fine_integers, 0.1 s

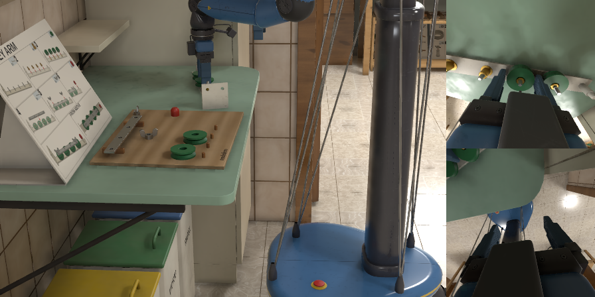R 271 -177 130, 0 0 -100, -4 -100 0, 94. L 428 -17 25, 0 0 -100, 25 -97 0, 62. Base. Camera 176 1997 597, 9 -93 -36, -100 -9 -2
27146,-17690,13043,-31402,615,49,9400,42824,-1744,2479,31154,3943,-69,6181,0,0,0

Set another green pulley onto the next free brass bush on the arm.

27151,-17677,13046,-31403,615,49,9400,42858,-1212,5880,31152,3944,-67,6181,4,-2,-1
